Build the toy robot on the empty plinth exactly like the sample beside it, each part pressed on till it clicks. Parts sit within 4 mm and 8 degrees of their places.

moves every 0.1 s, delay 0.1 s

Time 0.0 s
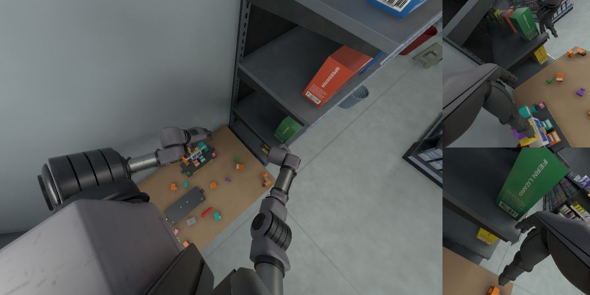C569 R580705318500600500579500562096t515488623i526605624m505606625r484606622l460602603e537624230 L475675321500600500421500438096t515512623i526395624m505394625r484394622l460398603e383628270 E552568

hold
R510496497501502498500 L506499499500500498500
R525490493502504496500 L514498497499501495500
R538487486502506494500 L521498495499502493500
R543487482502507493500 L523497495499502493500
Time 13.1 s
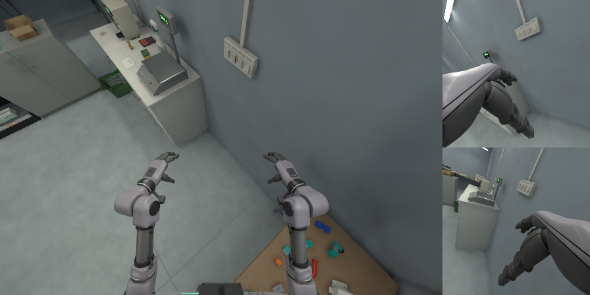C566 R554662293471590531493465593096t515488623i526605624m505606625r484606622l460602603e561650176 L447662294529591530492534406096t515512623i526395624m505394625r484394622l460398603e437650181 E500566

B497522412
B497522411
B498522410
B498522408
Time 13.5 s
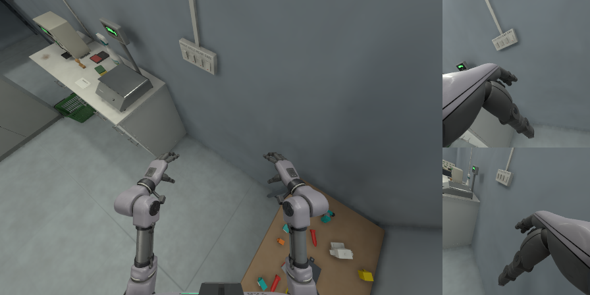C566 R554662293471590531493465593096t515488623i526605624m505606625r484606622l460602603e561650176 L447662294529591530492534406096t515512623i526395624m505394625r484394622l460398603e437650181 E500566

B497523408
B497522409
B497523407
B497522408
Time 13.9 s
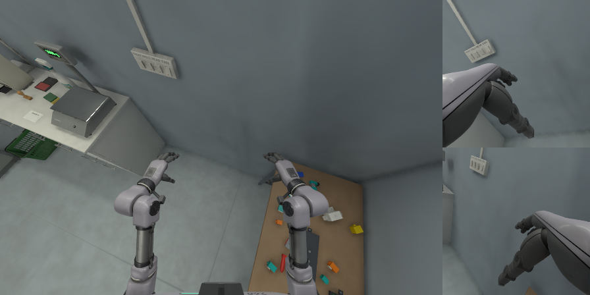C566 R554662293471590531493465593096t515488623i526605624m505606625r484606622l460602603e561650176 L447662294529591530492534406096t515512623i526395624m505394625r484394622l460398603e437650181 E500566

B497522409
B497522409
B498522412
B498522411
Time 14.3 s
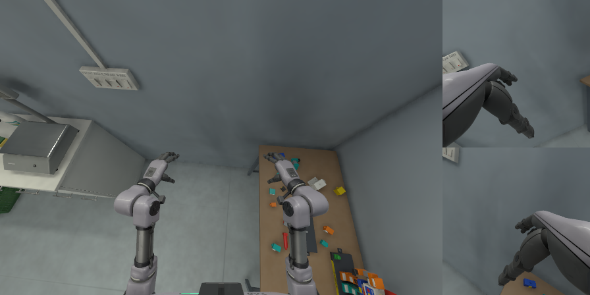C566 R554662293471590531493465593096t515488623i526605624m505606625r484606622l460602603e560650176 L447662294529591530492534406096t515512623i526395624m505394625r484394622l460398603e437650181 E500566

B497521413
B497521414
B497521416
B497520419
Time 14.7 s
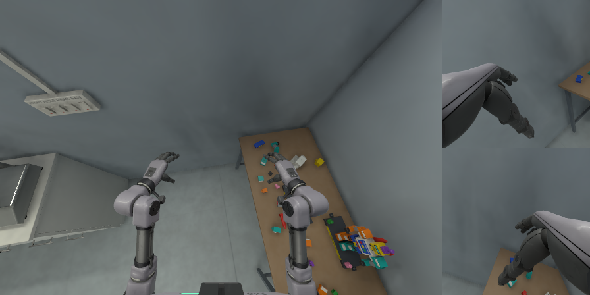C566 R554662293471590531493465593096t515488623i526605624m505606625r484606622l460602603e561650176 L447662294529591530492534406096t515512623i526395624m505394625r484394622l460398603e437650181 E500566

B497520419
B498519423
B498518424
B498517428
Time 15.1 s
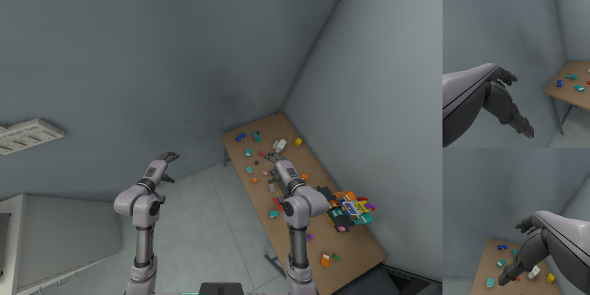C566 R554662293471590531493465593096t515488623i526605624m505606625r484606622l460602603e561650177 L447662294529591530492534406096t515512623i526395624m505394625r484394622l460398603e437650181 E500566

B497517428
B497517433
B498516436
B498515438
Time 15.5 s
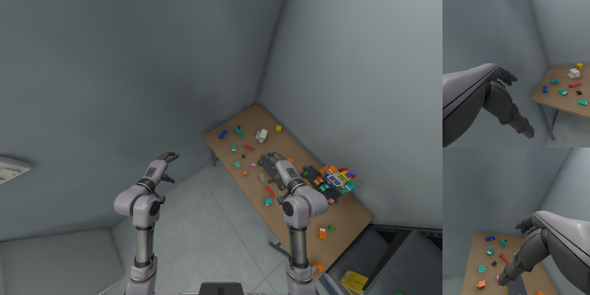C566 R554662293471590531493465593096t515488623i526605624m505606625r484606622l460602603e561650177 L447662294529591530492534406096t515512623i526395624m505394625r484394622l460398603e437650181 E500566

B498514441
B498513445
B498513448
B498512464
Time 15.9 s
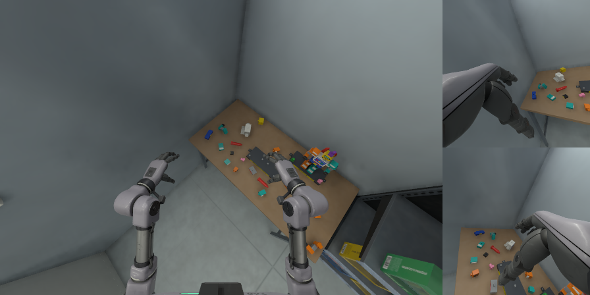C566 R554662293471590531493465593096t515488623i526605624m505606625r484606622l460602603e561650177 L447662294529591530492534406096t515512623i526395624m505394625r484394622l460398603e437650181 E500566

B498511485
B498509500
B498509501
B498508501
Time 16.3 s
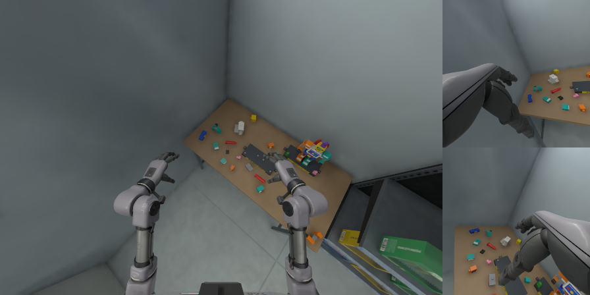C566 R554662293471590531493465593096t515488623i526605624m505606625r484606622l460602603e561650178 L447662294529591530492534406096t515512623i526395624m505394625r484394622l460398603e437650179 E500566

B499507500
B499506500
B499505500
B499504500
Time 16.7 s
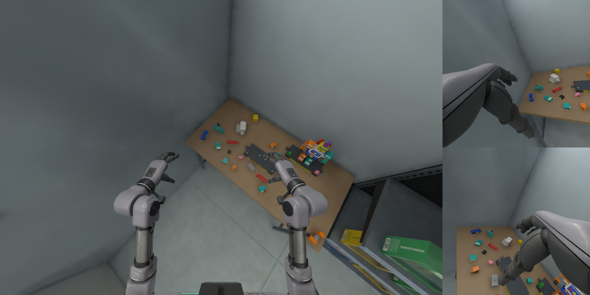C566 R554662293471590531493465593096t515488623i526605624m505606625r484606622l460602603e562650178 L447662294530591531492534406096t515512623i526395624m505394625r484394622l460398603e438650179 E500566

hold
B500501500
hold
hold
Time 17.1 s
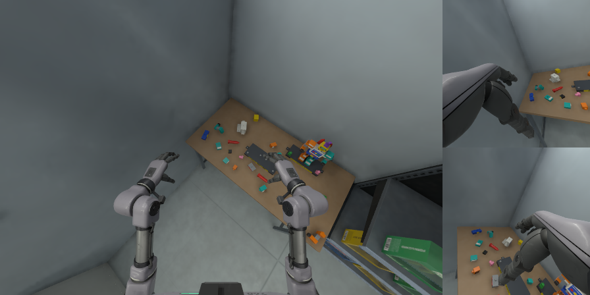C566 R554662293471590531493465593096t515488623i526605624m505606625r484606622l460602603e562650178 L447662294530591531492534406096t515512623i526395624m505394625r484394622l460398603e438650179 E500566

R500502500 L500502500
R500508500e500508500 L500508500e500508500
R500517500e500517500 L500517500e500517500
R500524500e500523500 L500523500e500523500
R500525500e500523499 L500524500e500523499
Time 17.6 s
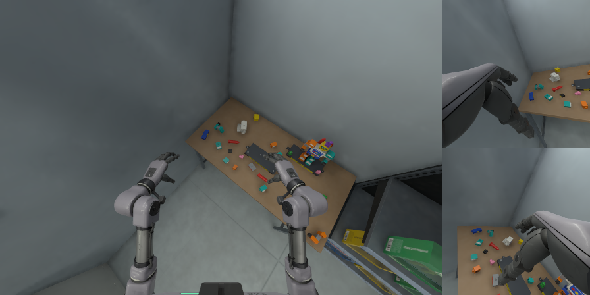C566 R554663293471590531493465594096t515488623i526605624m505606625r484606622l460602603e562651178 L447663294530591530492534406096t515512623i526395624m505394625r484394622l460398603e438651179 E500566

R500522500e500522500 L500522500e500522500
R500516500e500520501 L500517500e500520501
hold
hold
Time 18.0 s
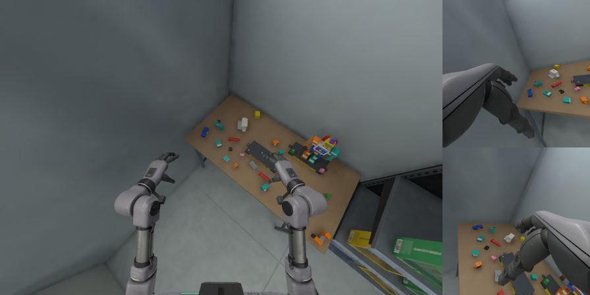C566 R554662293471590531493465594096t515488623i526605624m505606625r484606622l460602603e562650179 L447662294530591530492534406096t515512623i526395624m505394625r484394622l460398603e438650179 E500566

hold
hold
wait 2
Lr500502500
Lr502525500l502510504
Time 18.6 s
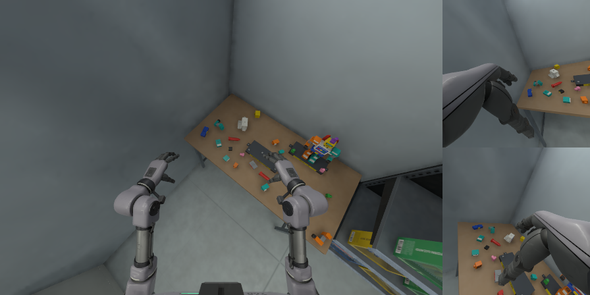C566 R554662293471590531493465593096t515488623i526605624m505606625r484606622l460602603e562650179 L447662294530591531492534406096t515512623i526395624m505394625r484394622l460398603e438650179 E500566

Lr505555484l508539504
Lr504558458l512560482
Lr502536446l510550455
Lr500510465l504522458
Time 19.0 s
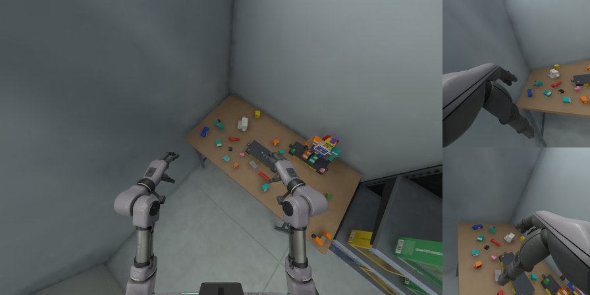C566 R554662293471590531493465593096t515488623i526605624m505606625r484606622l460602603e562650179 L447662294530591530492534406096t515512623i526395624m505394625r489459582l473460585e438650179 E500566

Lr500501486
Lr500501496l500501494
L497504499499502501500t500498501i500502501m500502500l500500495
L486519498497510505500t500495501i499505501m500506500
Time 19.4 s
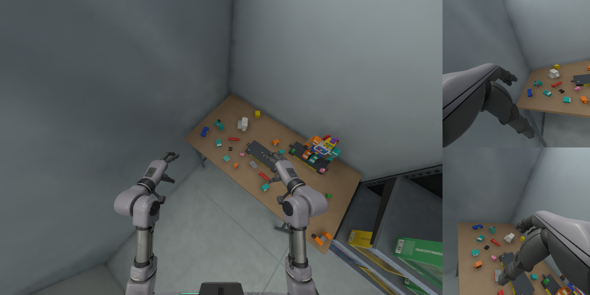C566 R554662293471590531493465593096t515488623i526605624m505606625r484606622l460602603e562650179 L447663294530591530491534406096t515512623i526395625m505394625r489460567l473463562e437650179 E500566

L474535496495517509500t500492501i499508501m500509500l500499498
L467543495494521511500t500490501i499509500m500510500
L467544495494522512500t500494500i499509500m500505500
L468543495494521511500t500495500i500504500m500505500
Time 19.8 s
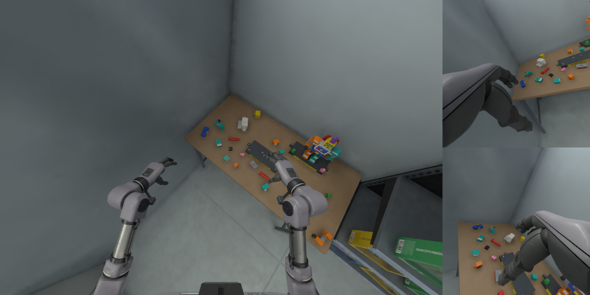C566 R554662293471590531493465593096t515488623i526605624m505606625r484606622l460602603e562650179 L435679292522596516461523411080t515501625i525407626m505405625r489460566l473462560e409643182 E500566

L470540495494520510500t500496500i500503500m500505500
L481524497496512506500t500483501i499508501m500509500r500499499l500500499
Lt500498500i500501500m500501500r500499500l500501500
L500501499500500501500t500491500i500504500m500505500r500500499l500500499
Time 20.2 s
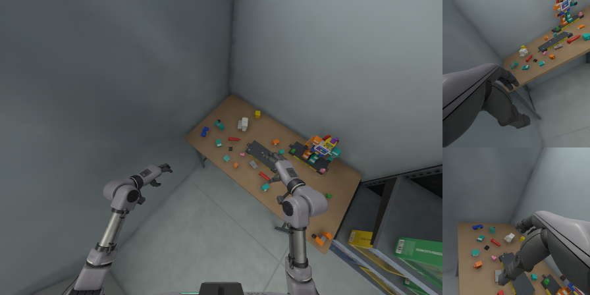C566 R554662293471590531493465593096t515488623i526605624m505606625r484606622l460602603e562650179 L426690290515599507444514418063t515490625i524413626m505412625r489460566l473463559e401640187 E500566

Lt500506499i500497499m500498500r500500501l500500501
hold
hold
B500499503
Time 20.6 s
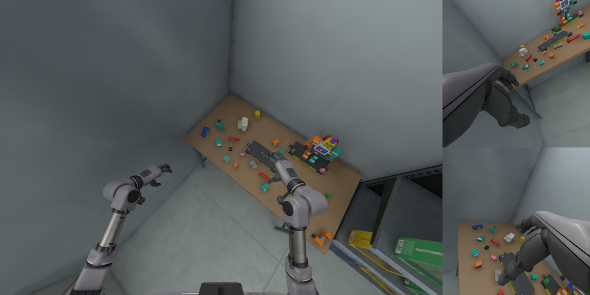C566 R554662293471590531493465593096t515488623i526605624m505606625r484606622l460602603e562650179 L426690290514599507444514418070t515496624i524410625m505410625r489460567l473463560e401640187 E500566

B501499508
L501500500 B502498515
B503497521
B504496527
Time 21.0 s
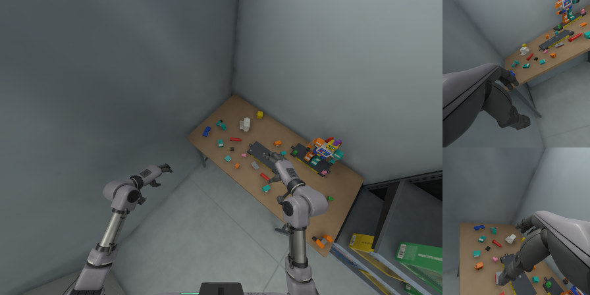C566 R554662293471590531493465593096t515488623i526605624m505606625r484606622l460602603e562650179 L427690290514599507444514418071t515496624i524410625m505410625r489460567l473463560e402640187 E500566

B505495532
B505494537
B506493542
L500500500 B507493548
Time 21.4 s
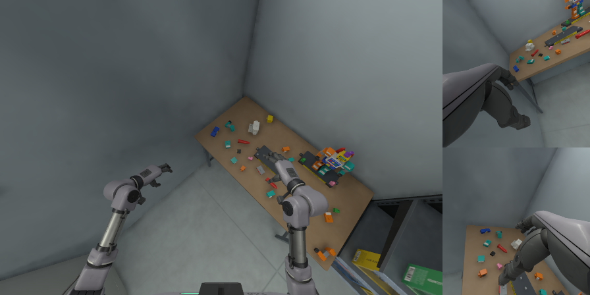C566 R554662293471590531493465594096t515488623i526605624m505606625r484606622l460602603e562650179 L427690290514599507444514418071t515496624i524410625m505410625r489460567l473463560e402640187 E500566

B507492553
B508492559
R500500499 B509491563
B510490567
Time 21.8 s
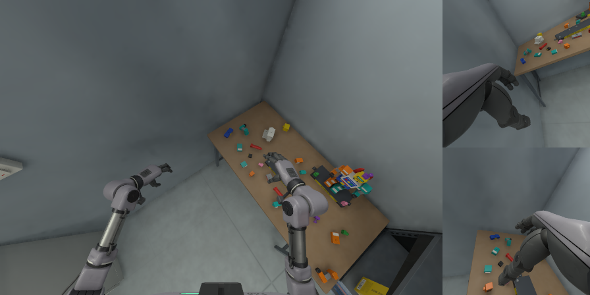C566 R554662293471591531493465594096t515488623i526605624m505606625r484606622l460602603e562650179 L427690290515599507444514418071t515496624i524410625m505410625r489460567l473463560e401640187 E500566

B510489569
B511489574
B511489576
B512489580
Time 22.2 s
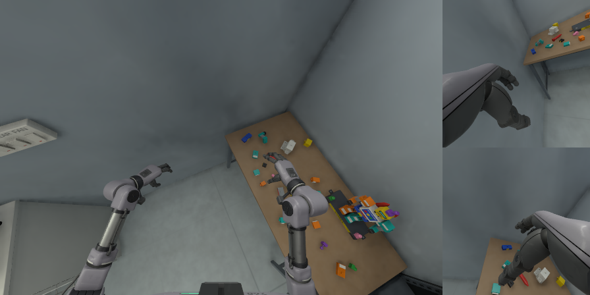C566 R554662293471591531493465594096t515488623i526605624m505606625r484606622l460602603e560650176 L427690290515599507444514418071t515496624i524410625m505410625r489460567l473463560e401640189 E500566

B512488583
B512488584
B512488585
B513487589
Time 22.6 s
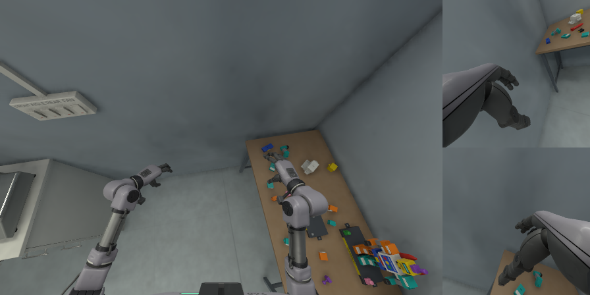C566 R554662293471591531493465594096t515488623i526605624m505606625r484606622l460602603e560650176 L427690290515599507444514418071t515496624i524410625m505410625r489460567l473463560e401640190 E500566

B513487591
B513487590
B513487589
B513487589
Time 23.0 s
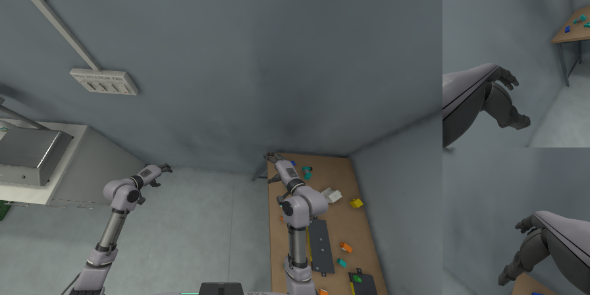C566 R554662293471591531493465594096t515488623i526605624m505606625r484606622l460602603e562650179 L426690290515599507444514418071t515496624i524410625m505410625r489460567l473463560e401640187 E500566

B513487589
B513488588
B513488587
B513488586
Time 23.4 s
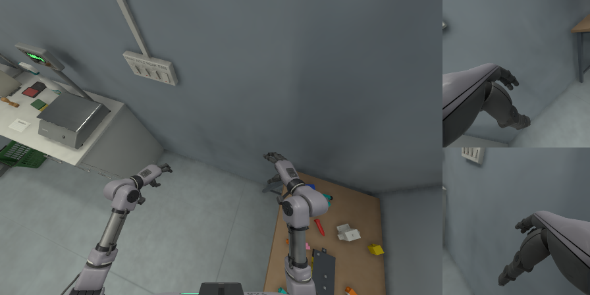C566 R554662293471591531493465594096t515488623i526605624m505606625r484606622l460602603e560650176 L427690290515599507444514418071t515496624i524410625m505410625r489460567l473463560e400640190 E500566

B512488582
B512488582
B511489577
B511489575
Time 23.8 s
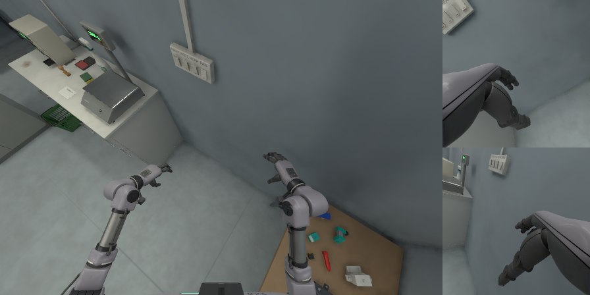C566 R554662293471591531493465594096t515488623i526605624m505606625r484606622l460602603e562650179 L427690290515599507444514418071t515496624i524410625m505410625r489460567l473463560e401640187 E500566

B510489571
B510490567
B509491562
B508492559
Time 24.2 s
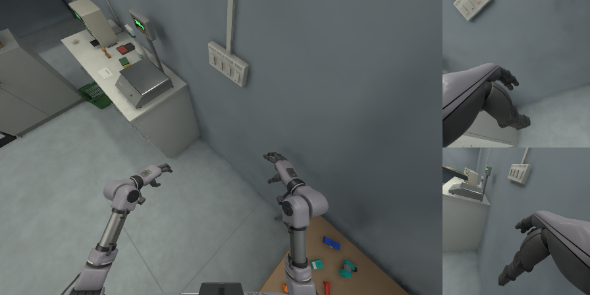C566 R554662293471591531493465594096t515488623i526605624m505606625r484606622l460602603e562650179 L427690290515599507444514418071t515496624i524410625m505410625r489460567l473463560e401640187 E500566

B507492555
B507492550
B506493543
B506494539
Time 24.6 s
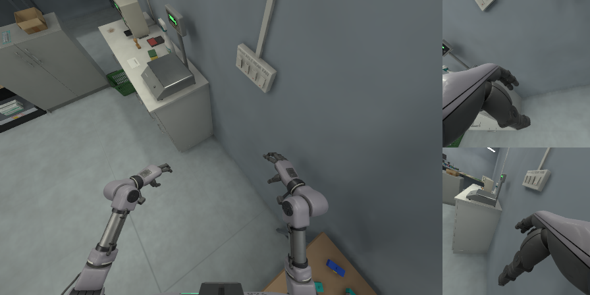C566 R554662293471590531493465594096t515488623i526605624m505606625r484606622l460602603e562650178 L427690290515599507444514418071t515496624i524410625m505410625r489460567l473463560e401640187 E500566

B505495534
B504496528
B503497522
B502498516
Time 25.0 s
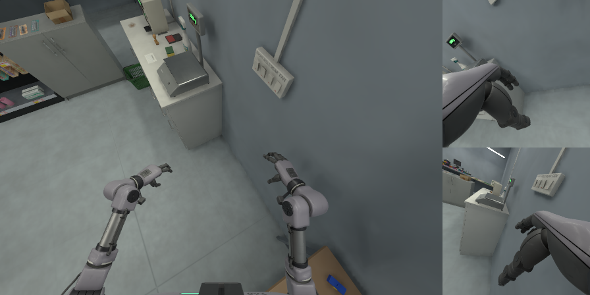C566 R554662293471590531493465594096t515488623i526605624m505606625r484606622l460602603e562650178 L427690290514599507444514418071t515496624i524410625m505410625r489460567l473463560e401640187 E500566

B501498509
B501499504
B500500504
B500501508
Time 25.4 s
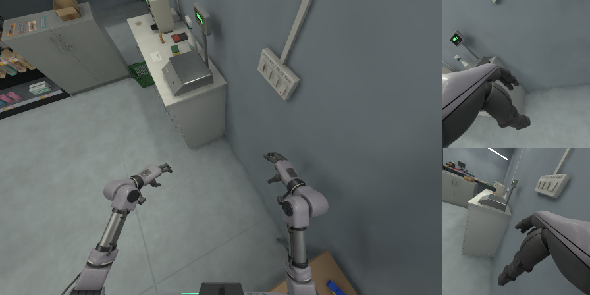C566 R554662293471590531493465593096t515488623i526605624m505606625r484606622l460602603e562650178 L427690290514599507444514418071t515496624i524410625m505410625r489460567l473463560e402640187 E500566

B500502514
B500502520
B500502525
B500503531
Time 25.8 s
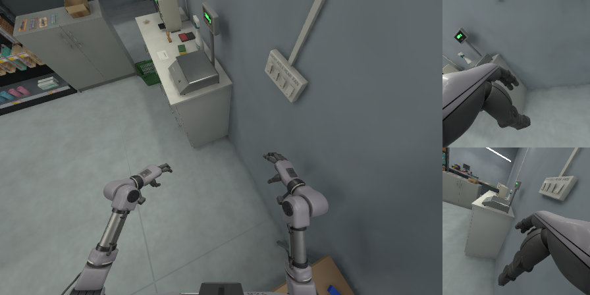C566 R554662293471590531493465593096t515488623i526605624m505606625r484606622l460602603e562650178 L427690290514599507444514418071t515496624i524410625m505410625r489460567l473463560e402640187 E500566

B499504537
B499504543
B499504548
B500505553
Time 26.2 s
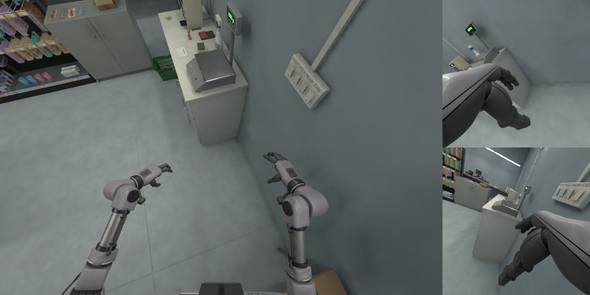C566 R554662293471590531493465594096t515488623i526605624m505606625r484606622l460602603e562650177 L426690290514599507444514418071t515496624i524410625m505410625r489460567l473463560e402640189 E500566

B500505558
B499506562
B499506566
B499507571
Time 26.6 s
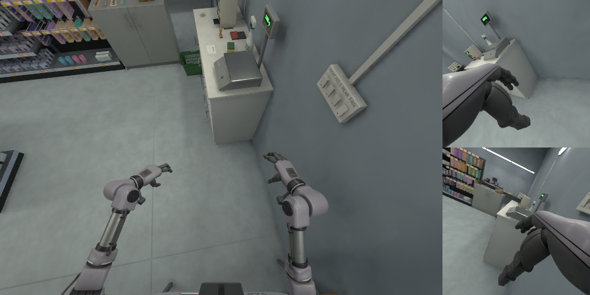C566 R554662293471591531493465594096t515488623i526605624m505606625r484606622l460602603e562650179 L427690290515599507444514418071t515496624i524410625m505410625r489460567l473463560e401640187 E500566

B499507574
B499507578
B499507581
B499507582
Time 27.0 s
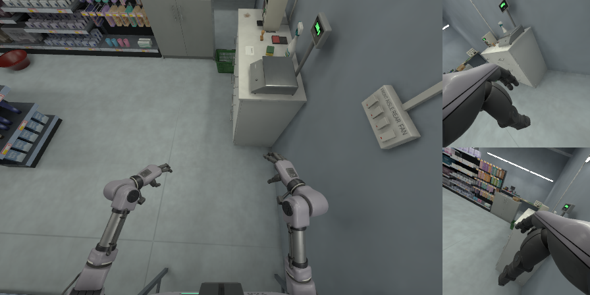C566 R554662293471591531493465594096t515488623i526605624m505606625r484606622l460602603e562650179 L427690290515599507444514418071t515496624i524410625m505410625r489460567l473463560e401640187 E500566

B499508583
B499508587
B499508589
B499508590
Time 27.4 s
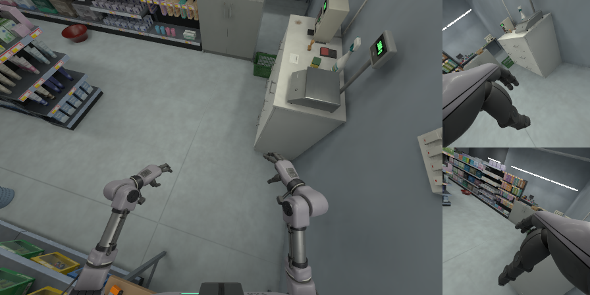C566 R554662293471591531493465594096t515488623i526605624m505606625r484606622l460602603e562650179 L426690290515599507444514418071t515496624i524410625m505410625r489460567l473463560e401640187 E500566

B499509590
B499509591
B498508588
B498508589
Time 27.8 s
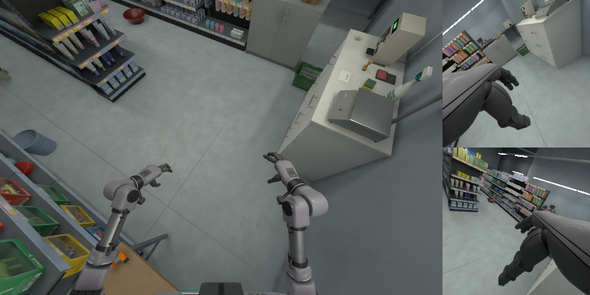C566 R554662293471591531493465594096t515488623i526605624m505606625r484606622l460602603e562650179 L426690290515599507444514418071t515496624i524410625m505410625r489460567l473463560e401640187 E500566

B499508589
B499508587
B499508584
B499508583
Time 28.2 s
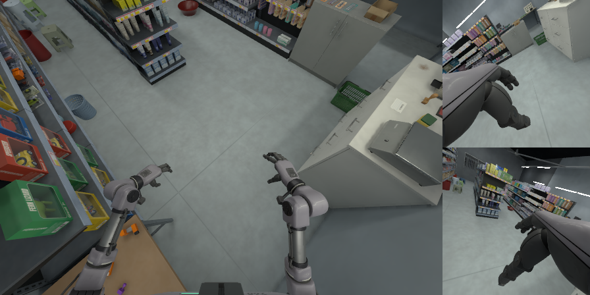C566 R554662293471591531493465594096t515488623i526605624m505606625r484606622l460602603e561650179 L427690290515599507444514418071t515496624i524410625m505410625r489460567l473463560e401640187 E500566

B499508581
B499507578
B499507575
B499506571
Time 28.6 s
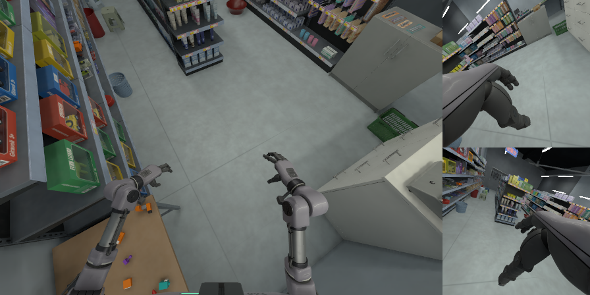C566 R554662293471591531493465594096t515488623i526605624m505606625r484606622l460602603e562650179 L427690290515599507444514418071t515496624i524410625m505410625r489460567l473463560e401640187 E500566

B499506567
B499506563
B499506559
B500505554
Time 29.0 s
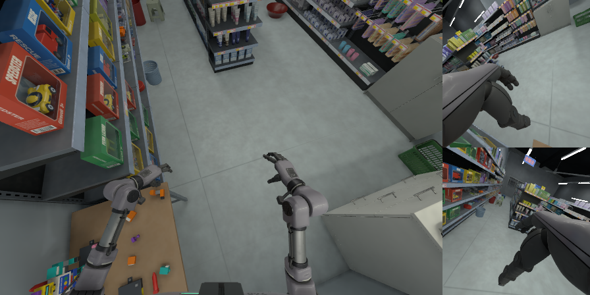C566 R554662293471591531493465594096t515488623i526605624m505606625r484606622l460602603e562650177 L427690290515599507444514418071t515496624i524410625m505410625r489460567l473463560e402640189 E500566

B500504549
B500504544
B499504538
B499503533
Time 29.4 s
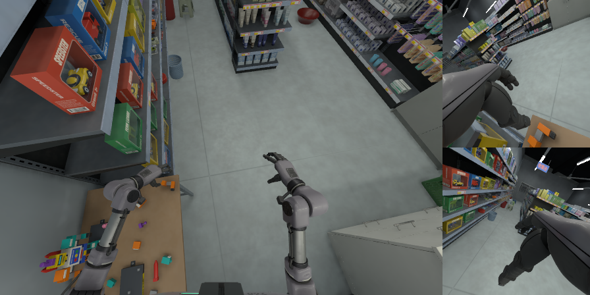C566 R554662293471590531493465594096t515488623i526605624m505606625r484606622l460602603e562650178 L427690290514599507444514418071t515496624i524410625m505410625r489460567l473463560e401640187 E500566

B500502527
B500502521
B500502515
B500501510
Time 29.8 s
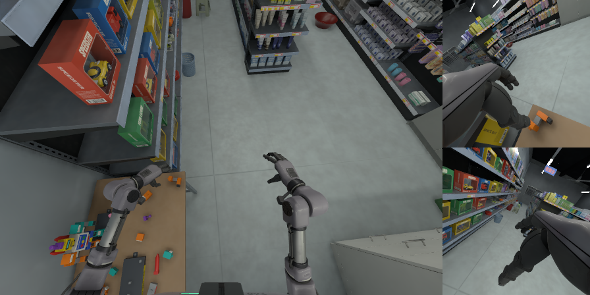C566 R554662293471590531493465593096t515488623i526605624m505606625r484606622l460602603e562650178 L427690290514599507444514418071t515496624i524410625m505410625r489460567l473463560e402640188 E500566

hold
hold
hold
hold
L497502499
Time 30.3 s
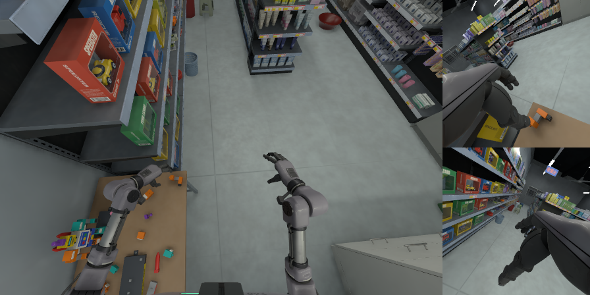C566 R554662293471590531493465593096t515488623i526605624m505606625r484606622l460602603e562650178 L427690290514599507444514418071t515496624i524410625m505410625r489460567l473463560e402640187 E500566

L483514495499501502500
L467528490498502503500
L458535488498503504500
L457536487499503504500
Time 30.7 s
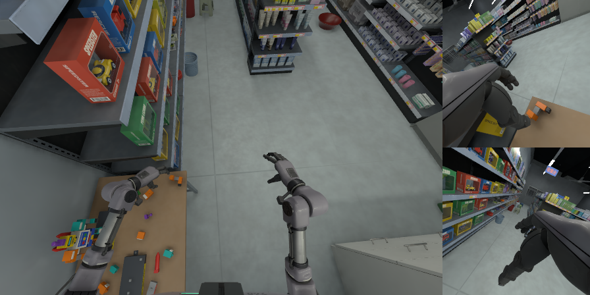C566 R554662293471590531493465593096t515488623i526605624m505606625r484606622l460602603e562650178 L417697287512599505442511419071t515496624i524410625m505410625r489460567l473463560e395636187 E500566

L458536487499503504500
L456537487498503505500
L457535488498503505500
L459535488498502504500
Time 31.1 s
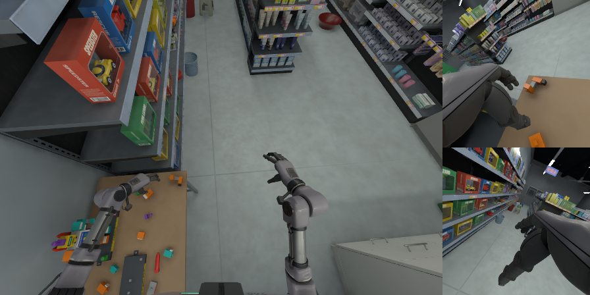C566 R554662293471590531493465593096t515488623i526605624m505606625r484606622l460602603e562650178 L399713282506600502438505422071t515496624i524410625m505410625r489460567l473463560e391633191 E500566

L461535488498502504500
L468532491499502504500
L480527494499502503500
L491520497
